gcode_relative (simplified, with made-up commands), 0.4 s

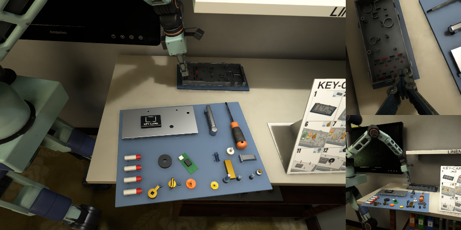R 467 388 68, 25 7 -96, 16 -99 -3, 0. Base. Camera 506 -229 613, -7 59 -81, 99 17 3

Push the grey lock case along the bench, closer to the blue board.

G91 G1 X4.7 Y1.4 Z0.5
